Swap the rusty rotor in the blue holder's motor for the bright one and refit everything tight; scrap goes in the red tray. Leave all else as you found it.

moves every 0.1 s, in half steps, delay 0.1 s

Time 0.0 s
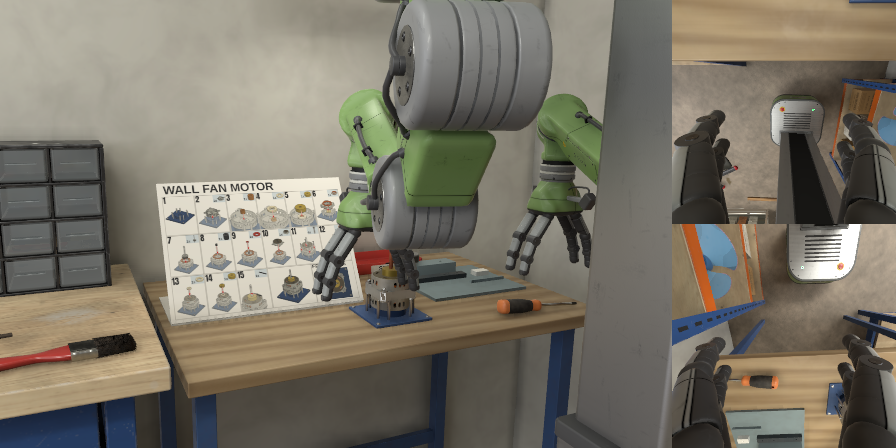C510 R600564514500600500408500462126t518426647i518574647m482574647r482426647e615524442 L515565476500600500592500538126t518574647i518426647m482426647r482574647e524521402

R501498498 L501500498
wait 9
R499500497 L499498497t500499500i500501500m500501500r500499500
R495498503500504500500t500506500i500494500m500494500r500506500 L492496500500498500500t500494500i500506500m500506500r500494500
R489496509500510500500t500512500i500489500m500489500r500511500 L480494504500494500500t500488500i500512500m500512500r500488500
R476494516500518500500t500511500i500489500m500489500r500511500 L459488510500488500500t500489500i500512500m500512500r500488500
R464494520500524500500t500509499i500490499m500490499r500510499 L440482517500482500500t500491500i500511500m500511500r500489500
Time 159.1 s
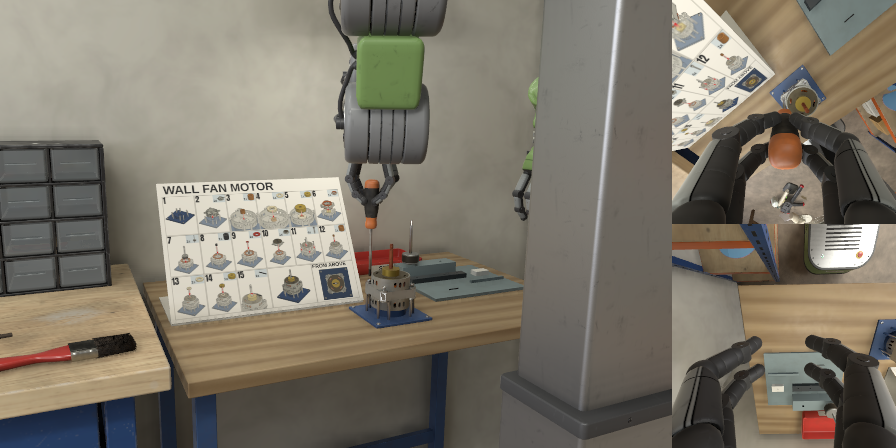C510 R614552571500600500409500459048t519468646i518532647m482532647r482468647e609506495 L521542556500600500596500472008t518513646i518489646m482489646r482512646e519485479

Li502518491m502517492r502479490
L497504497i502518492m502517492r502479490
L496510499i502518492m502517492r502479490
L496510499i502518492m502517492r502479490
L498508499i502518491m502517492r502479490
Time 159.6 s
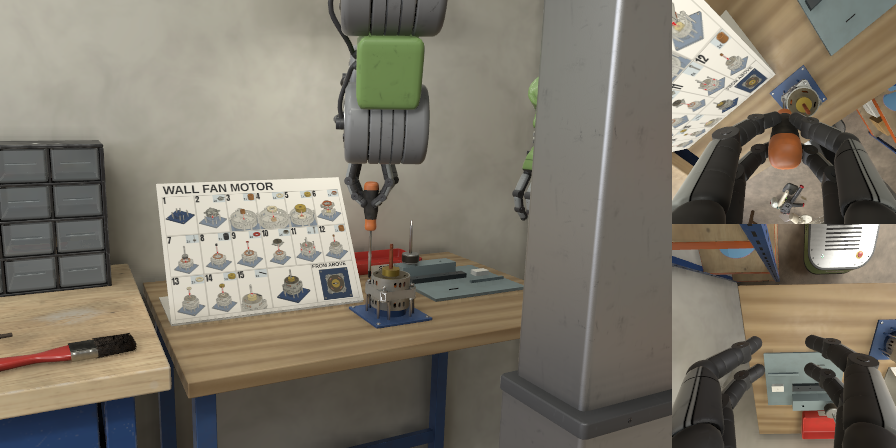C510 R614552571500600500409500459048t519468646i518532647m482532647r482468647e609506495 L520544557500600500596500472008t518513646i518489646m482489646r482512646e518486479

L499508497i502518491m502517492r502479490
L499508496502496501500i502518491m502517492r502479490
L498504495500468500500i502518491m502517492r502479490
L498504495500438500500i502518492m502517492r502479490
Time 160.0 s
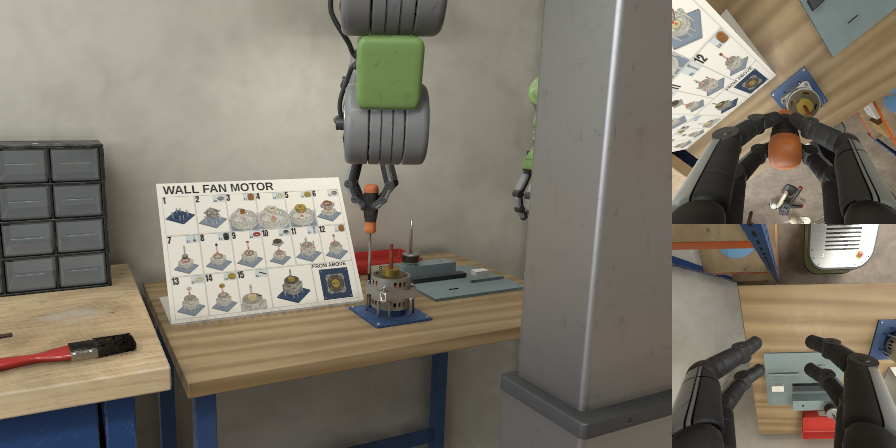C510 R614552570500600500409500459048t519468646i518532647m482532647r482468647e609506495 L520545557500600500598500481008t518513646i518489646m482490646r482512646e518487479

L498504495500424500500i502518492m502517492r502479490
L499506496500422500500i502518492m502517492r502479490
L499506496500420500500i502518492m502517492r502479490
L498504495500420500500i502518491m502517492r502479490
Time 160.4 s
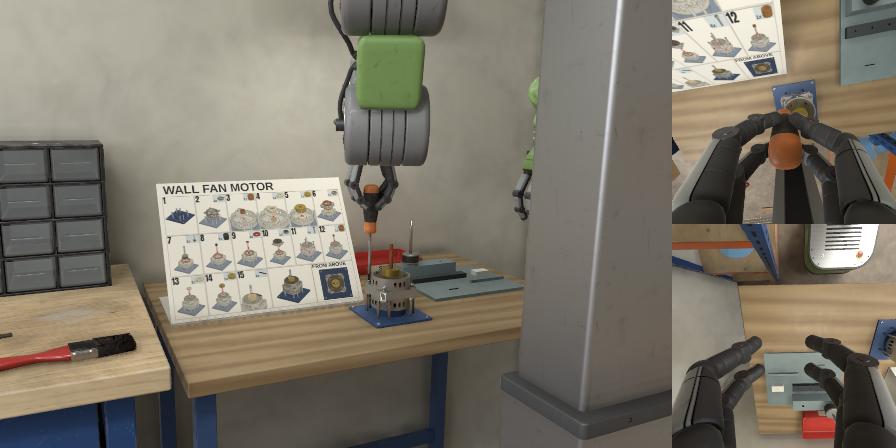C510 R614552571500600500409500459048t519468646i518532647m482532647r482468647e609506495 L520545557500600500593500537008t518513646i518489646m482490646r482512646e518491479

L498504495500420500500t499490496i502518491m502517492r502479490
L498504495498420499500i502518491m502517492r502479490
L499502496498420499500i502517492m502517492r502479490
L499504496500420500500i502517492m502517492r502479490
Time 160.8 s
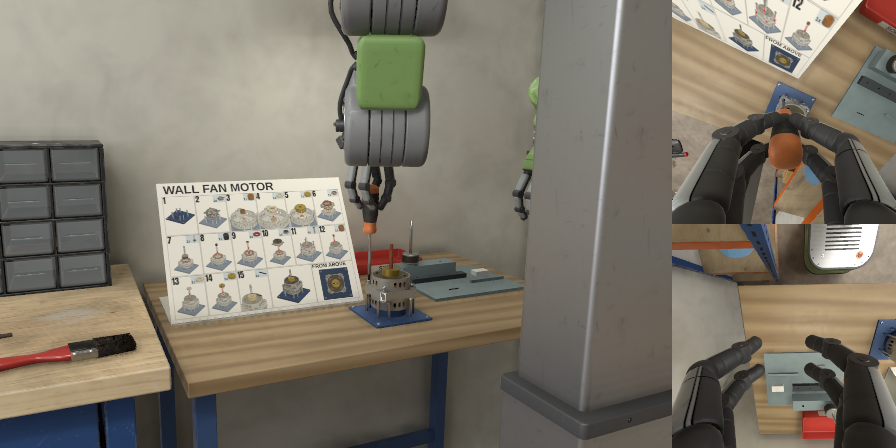C510 R614552570500600500409500459048t519468646i518532647m482532647r482468647e609506495 L520545556500600500557500582007t518513646i518489646m482490646r482512646e518494480

L499504496500420500500i502517492m502517492r502479490
L498504495500426500500i502517492m502517492r502479490
L498504495499454502500i502517492m502517492r502479490
L499504496498482499500i502517492m502517492r502479490
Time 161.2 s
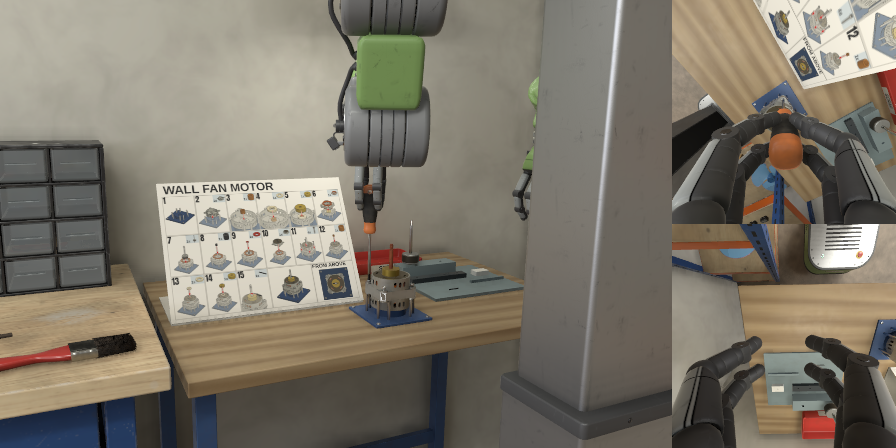C510 R614552570500600500409500459048t519468646i518532647m482532647r482468647e609506495 L520545556500600501512499599007t518513646i518489646m482490646r482512646e518497480

Li502517492m502517492r502479490
L497504497500500500500i502517492m502517492r502479490
L498504495500494500500i502517492m502517492r502479490
L500504494500454500500i502517492m502517492r502479490
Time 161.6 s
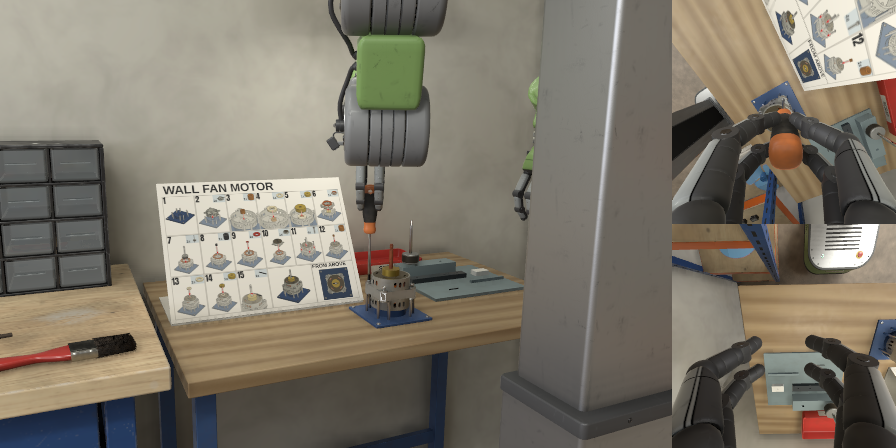C510 R614552571500600500409500459048t519468646i518532647m482532647r482468647e609506495 L520545556500600500509500600007t518513646i518489646m482490646r482512646e518498480

L500504494500412500500i502517492m502517492r502479490
L500504494500392500500i502517492m502517492r502479490
L499504496498388499500i502517492m502517492r502479490
L499504496498388499500i502517492m502517492r502479490
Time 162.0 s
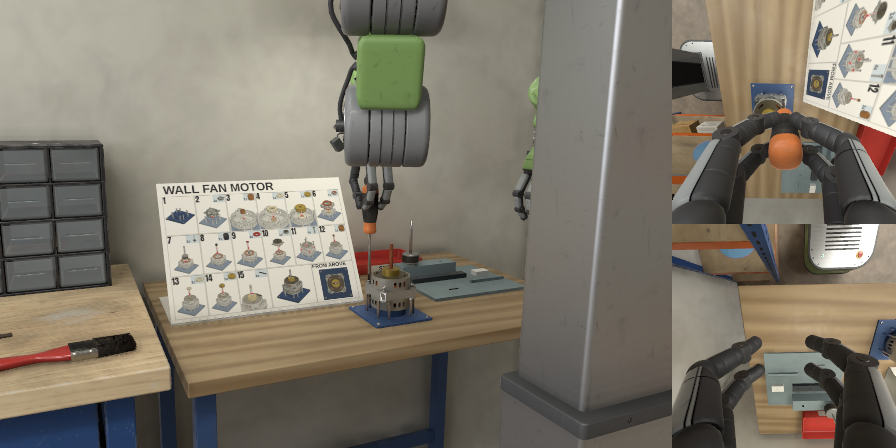C510 R614552570500600500409500459048t519468646i518532647m482532647r482468647e609506495 L520545556500600500441500581007t518513646i518489646m482490646r482512646e519502481

L499504496498388499500i502517492m502517492r502479490
L501504496500386500500i502517492m502517492r502479490
L501504496500386500500i502517492m502517492r502479490e501512504
L499504496500388500500i502517492m502517492r502479490
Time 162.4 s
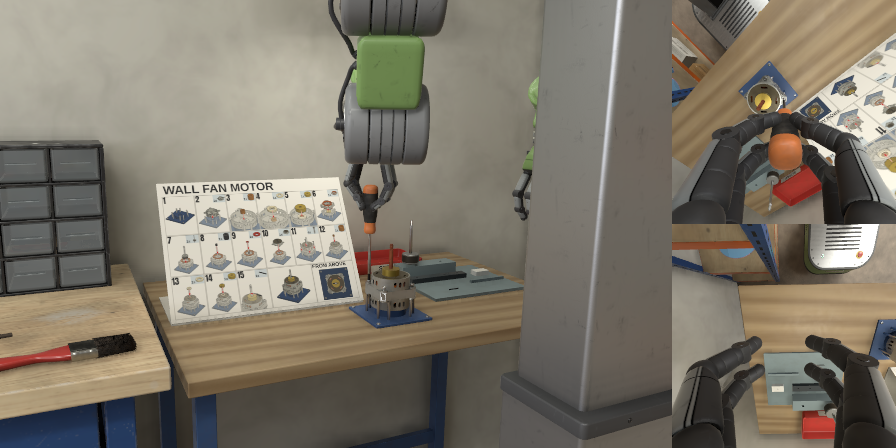C510 R614552571500600500409500459048t519468646i518532647m482532647r482468647e609506495 L521545556500600500401500511007t518513646i518489646m482490646r482512646e519505482

L499504496500388500500i502517492m502517492r502479490e498506506
Re499502502 L499504497500386500500i502517492m502517492r502479490e499500502
L499504497501386498500i502517492m502517492r502479490e499498504
L499504497500388500500i502517492m502517492r502479490
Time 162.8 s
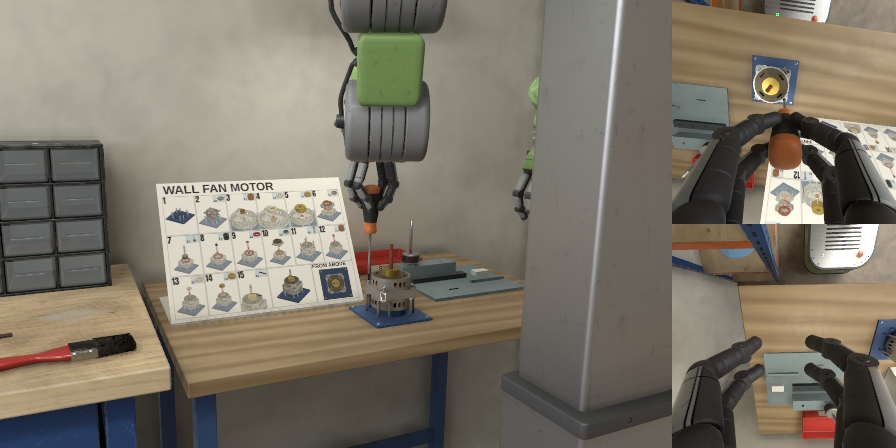C510 R614552570500600500409500459048t519468646i518532647m482532647r482468647e609506495 L521545556500600500425500434007t518513646i518489646m482490646r482512646e519505482

L499504497500388500500i502517492m502517492r502479490
L499504497500386500500i502517492m502517492r502479490
L499504496501386498500i502517492m502517492r502479490
L499504496501388498500i502517492m502517492r502479490
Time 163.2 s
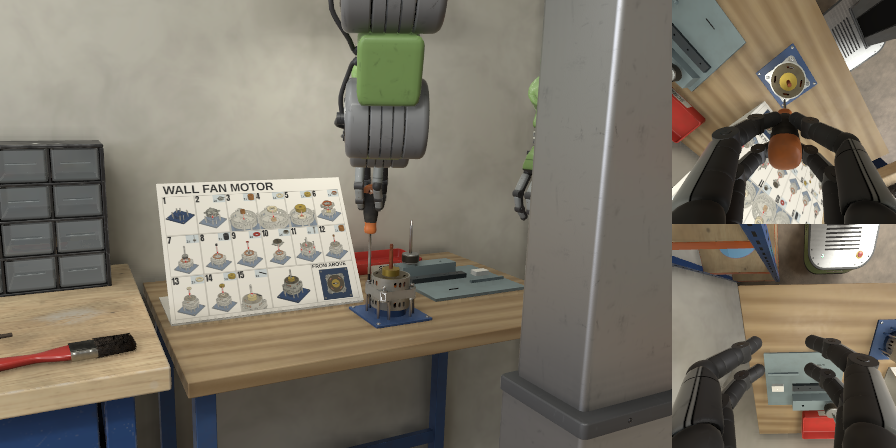C510 R614552571500600500409500459048t519468646i518532647m482532647r482468647e609506495 L521545556500600500498500400007t518513646i518489646m482490646r482512646e519509484

L497504497500392500500i502517492m502517492r502479490
L497504497500416500500i502517492m502517492r502479490
L499502496500446500500i502517492m502517492r502479490
L499494496500474500500i502517492m502517492r502479490
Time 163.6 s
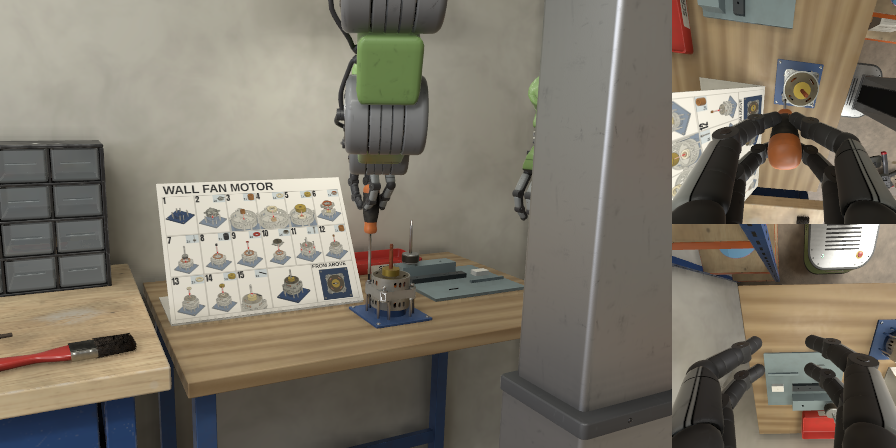C510 R614552570500600500409500459048t519468646i518532647m482532647r482468647e609506495 L521545557500600500556500417007t518513646i518489646m482490646r482512646e519510484

L499486496500500500500i502517492m502517492r502479490
L499486496500544500500i502517492m502517492r502479490
L500492494500588500500i502517492m502517492r502479490
L500496494500608500500i502517492m502517492r502479490
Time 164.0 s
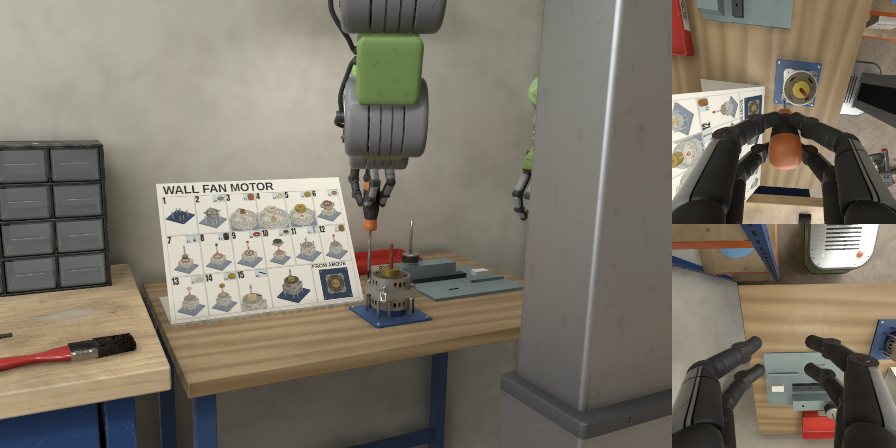C510 R614552571500600500409500459048t519468646i518532647m482532647r482468647e609506495 L521543556500600500530500404007t518513646i518489646m482490646r482512646e519507484

L499496496501612498500i502517492m502517492r502479490
L499498496500612500500i502517492m502517492r502479490
L499498497500610500500i502517492m502517492r502479490
L499498496500612500500i502517492m502517492r502479490
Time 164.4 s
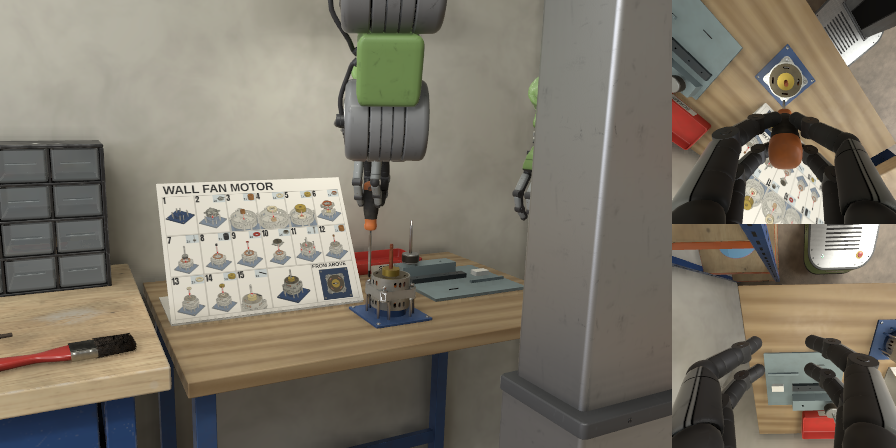C510 R614552571500600500409500459048t519468646i518532647m482532647r482468647e609506495 L521543556500600500450500414007t518513646i518489646m482490646r482512646e519504482

L498498495500612500500i502517492m502517492r502479490
L498498495500612500500i502517492m502517492r502479490
L499498496500612500500i502517492m502517492r502479490
L499496496500610500500i502517492m502517492r502479490
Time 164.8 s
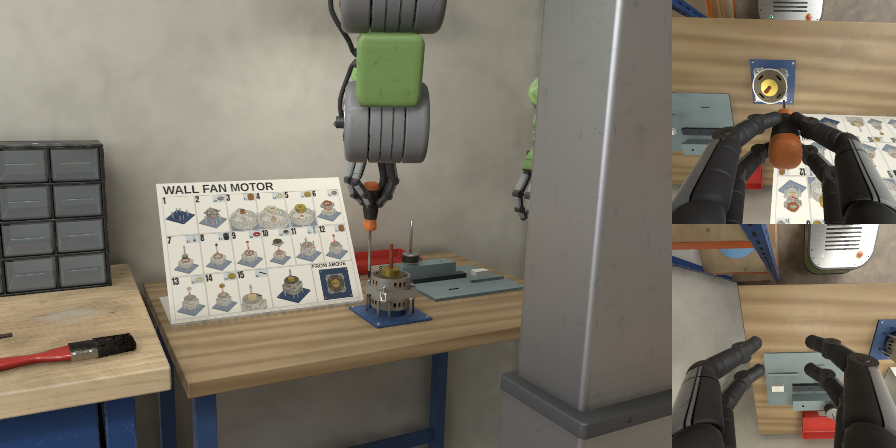C510 R614552571500600500409500459048t519468646i518532647m482532647r482468647e609506495 L521543556500600500402500479007t518513646i518489646m482490646r482512646e519500481

L499498497500610500500i502517492m502517492r502479490
L497498497500612500500i502517492m502517492r502479490
L497498497500612500500i502517492m502517492r502479490
L497498497500612500500i502517492m502517492r502479490
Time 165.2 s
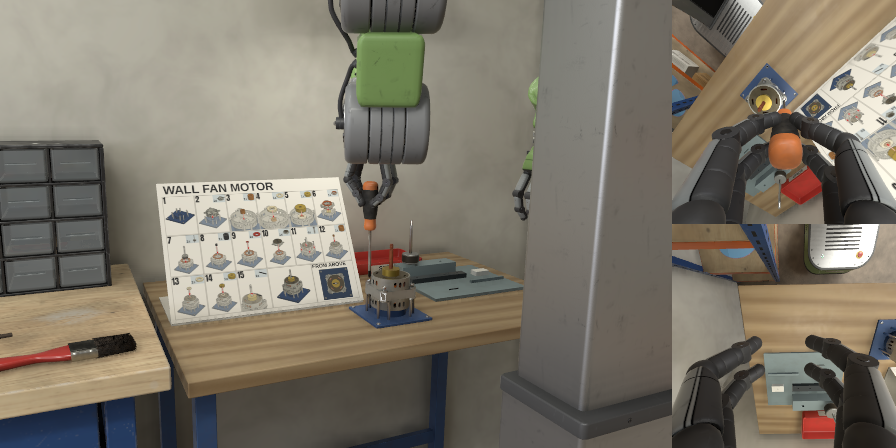C510 R614552571500600500409500459048t519468646i518532647m482532647r482468647e609506495 L520543556500600500418500558007t518513646i518489646m482490646r482512646e519496480

L499498497500612500500i502517492m502517492r502479490
L499498496501612498500i502517492m502517492r502479490
L499498497501612498500i502517492m502517492r502479490
L497498497502612501500i502517492m502517492r502479490e499496502
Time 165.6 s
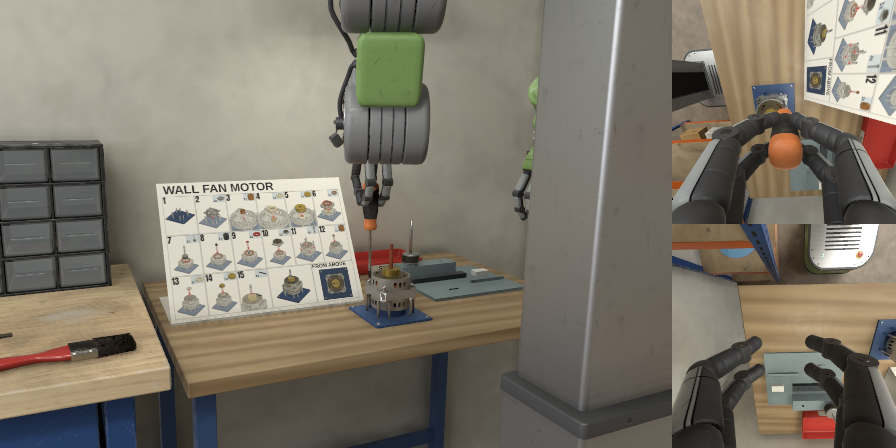C510 R614552571500600500409500459048t519468646i518532647m482532647r482468647e609506495 L520543556500600500488500599007t518513646i518489646m482490646r482512646e518492480

L499498497502612501500i502517492m502517492r502479490
L499498497500612500500i502517492m502517492r502479490
L499496497500608500500i502517492m502517492r502479490
L499500497500596500500i502517492m502517492r502479490
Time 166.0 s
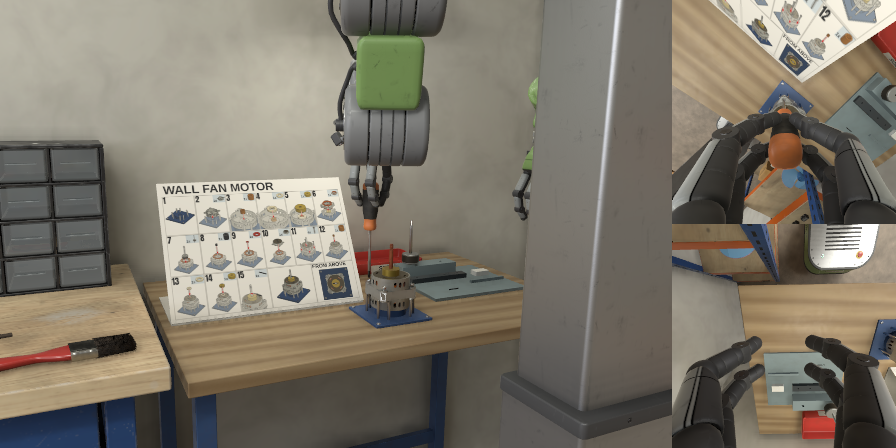C510 R614552571500600500409500459048t519468646i518532647m482532647r482468647e609506495 L520543556500600500564500577007t518513646i518489646m482490646r482512646e519490479

L499504496500580500500i502517492m502517492r502479490
L499508497501548498500i502517492m502517492r502479490
L499512496501512498500i502517492m502517492r502479490
L499508497502472501500i502517492m502517492r502479490
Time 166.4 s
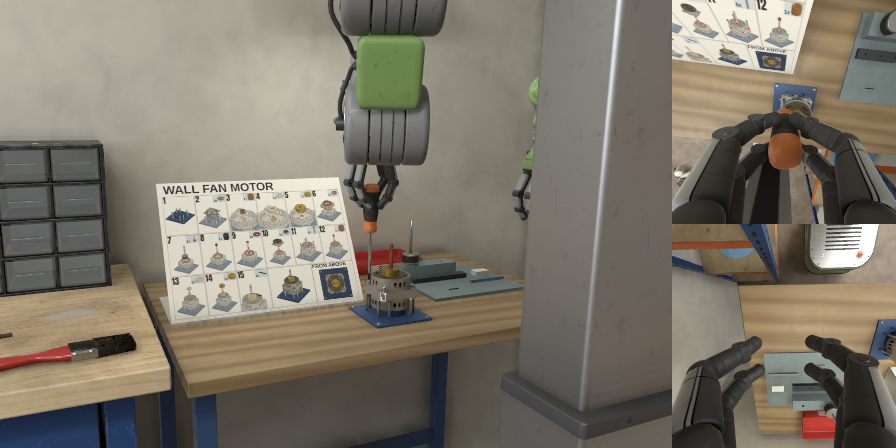C510 R614552571500600500409500459048t519468646i518532647m482532647r482468647e609506495 L520545556500600500588500548007t518513646i518489646m482490646r482512646e518489479

L499504496500446500500i502517492m502517492r502479490
L499504496500456500500i502517492m502517492r502479490
Li502517492m502517492r502479490
Li502517492m502517492r502479490
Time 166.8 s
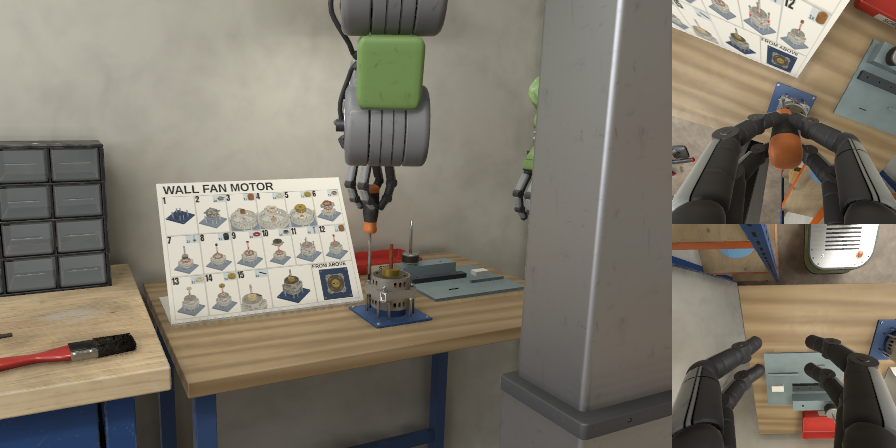C510 R614552570500600500409500459048t519468646i518532647m482532647r482468647e609506495 L520545556500600501572500569007t518513646i518489646m482490646r482512646e519491479

L498504495498498499500i502517492m502517492r502479490
Li502517492m502517492r501479490
Li502517492m502517492r501479490
L499504496500492500500i502517492m502517492r501479490
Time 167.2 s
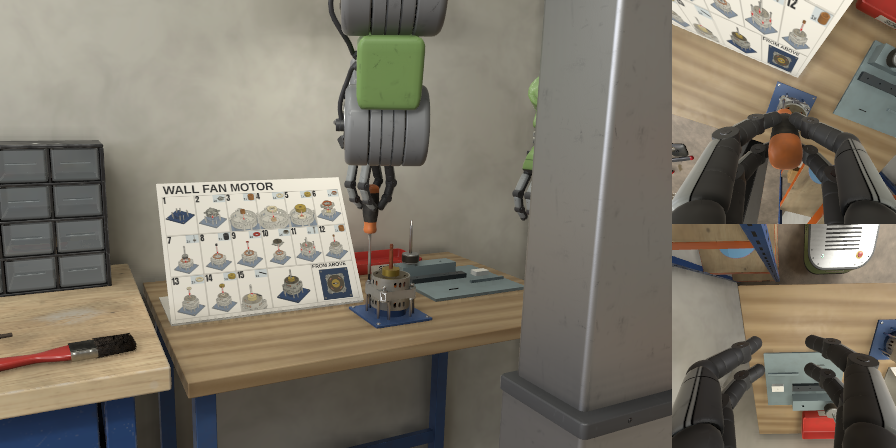C510 R614552570500600500409500459048t519468646i518532647m482532647r482468647e609506495 L520545556500600500572500569007t518513646i518489646m482490646r482512646e518490479

L499504496500452500500i502517492m502517492r501479490
L498504495500410500500i501517492m501517492r501479490
L498504493500390500500i501517492m501517492r501479490
L498504493500386500500i501517492m501517492r501479490
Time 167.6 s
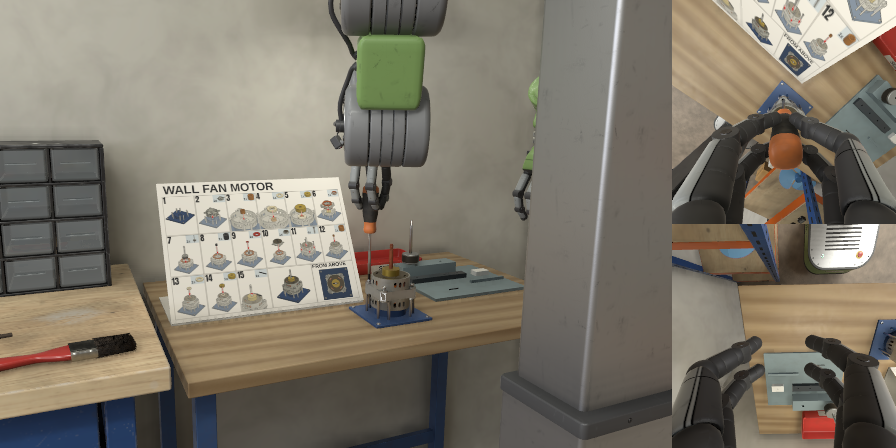C510 R614552570500600500409500459048t519468646i518532647m482532647r482468647e609506495 L520545556500600501527499596007t518513646i518489646m482490646r482512646e518494479

L499504496498386499500i501517492m501517492r501479490
L499504496498386499500i501517492m501517492r501479490
L499504496498386499500i501517492m501517492r501479490
L499504496500386500500i501517492m501517492r501479490
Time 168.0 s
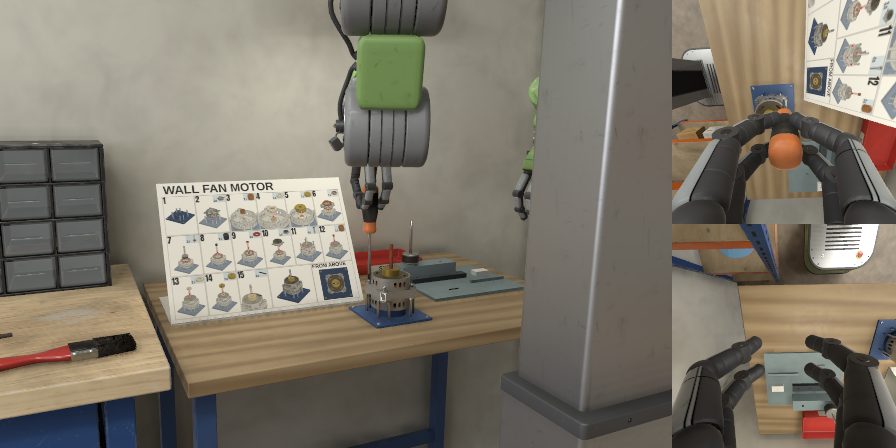C510 R614552570500600500409500459048t519468646i518532647m482532647r482468647e609506495 L520545556500600500448500585007t518513646i518489646m482490646r482512646e518499480

L499504496500384500500i501517492m501517492r501479490
L500504494498384499500i501517492m501517492r501479490
L499504496498386499500i501517492m501517492r501479490
L499504496500386500500i501517492m501517492r501479490
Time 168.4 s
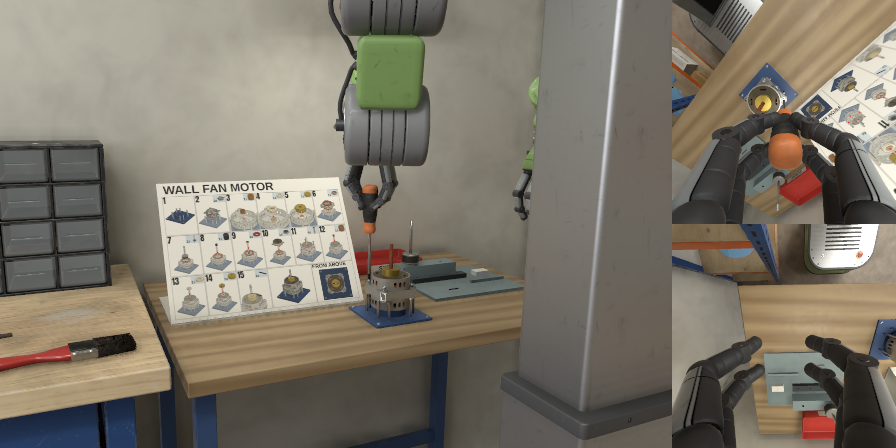C510 R614552570500600500409500459048t519468646i518532647m482532647r482468647e609506495 L520545556500600500402500519007t518513646i518489646m482490646r482512646e519503481

L501504496500384500500i501517492m501517492r501479490
L501504496500386500500i501517492m501517492r501479490e501506504
L499504497500386500500i501517492m501517492r501479490e499498504
Re499502502 L499504497500386500500i501517492m501517492r501479490e499498502
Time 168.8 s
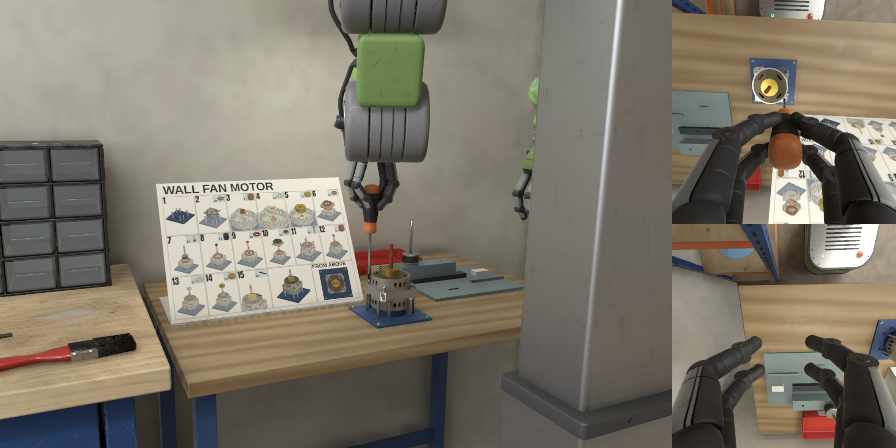C510 R614552571500600500409500459048t519468646i518532647m482532647r482468647e609506495 L521545556499600500420500440007t518513646i518489646m482490646r482512646e519505482

L499504496501386498500t500490496i501517492m501517492r501479490
L499504496501386498500i501517492m501517492r501479490
L497504497500384500500i501517492m501517492r501479490
L497504497498386499500i501517492m501517492r501479490
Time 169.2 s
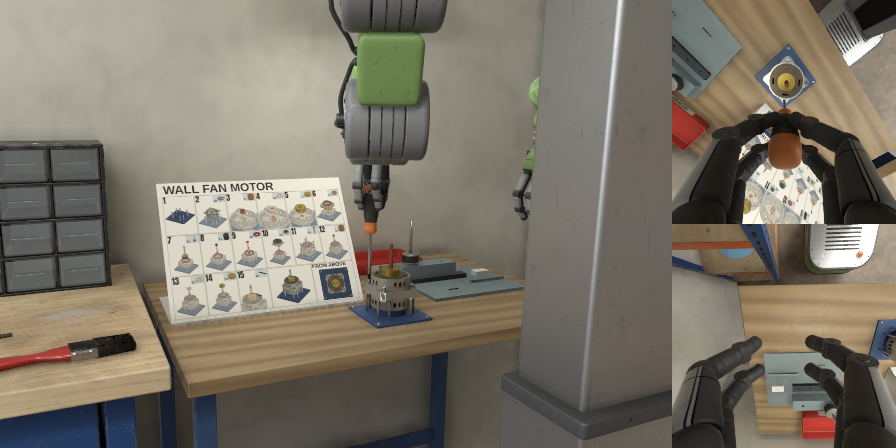C510 R614552570500600500409500459048t519468646i518532647m482532647r482468647e609506495 L521545556500600500490500400007t519512646i518489646m482490646r482512646e519507483

L499504497500396500500i501517492m501517492r501479490
L499502497500412500500i501517492m501517492r501479490
L499494496500446500500i501517492m501517492r501479490
L498486495500486500500i501517492m501517492r501479490
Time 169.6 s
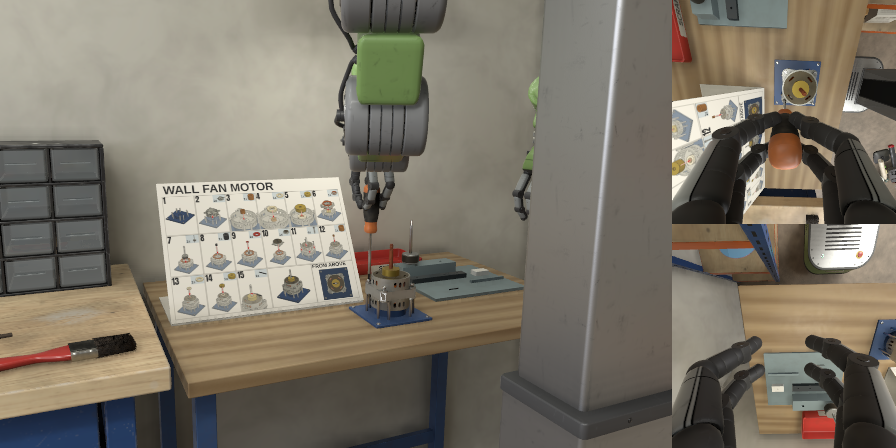C510 R614552571500600500409500459048t519468646i518532647m482532647r482468647e609506495 L521544556500600500549500413007t519512646i518489646m482490646r482512646e519509484

L499486496500542500500i501517492m501517492r501479490
L499492496500588500500i501517492m501517492r501479490
L500496494500608500500i501517492m501517492r501479490
L500496494501610498500i502517492m502517492r501479490
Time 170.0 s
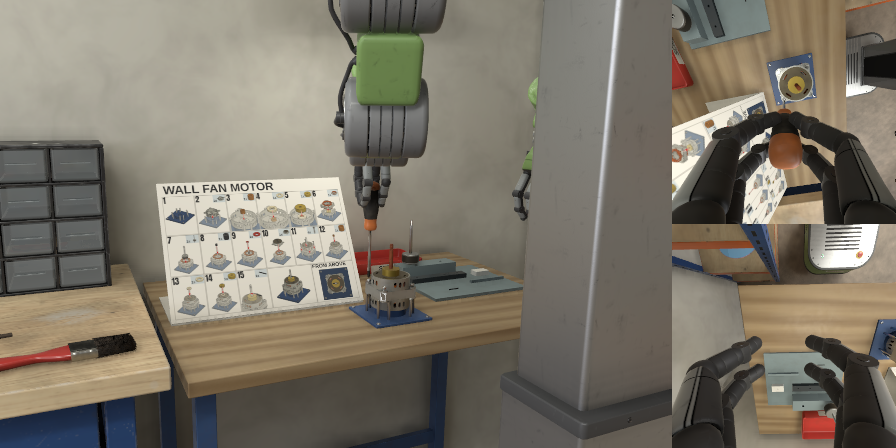C510 R614552571500600500409500459048t519468646i518532647m482532647r482468647e609506495 L521543556500600500499500400007t519512646i518489646m482490646r482512646e519506483

L499498496501612498500i502517492m502517492r502479490
L499498497500612500500i502517492m502517492r502479490
L498498495500612500500i502517492m502517492r502479490
L499498496500612500500t499490496i502517492m502517492r502479490
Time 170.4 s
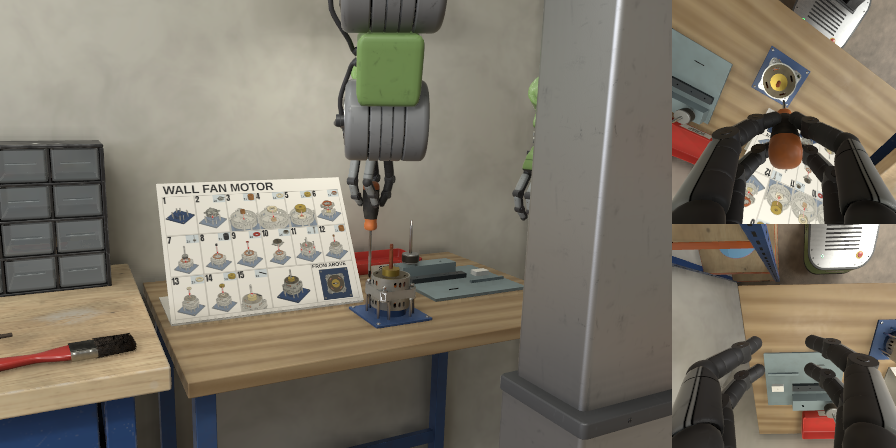C510 R614552571500600500409500459048t519468646i518532647m482532647r482468647e609506495 L521543556500600500426500433007t519512646i518489646m482490646r482512646e519503482

L498498495500612500500i502517492m502517492r502479490
L498498495500610500500i502517492m502517492r502479490
L497496497500610500500i502517492m502517492r502479490
L499496497500612500500i502517492m502517492r502479490
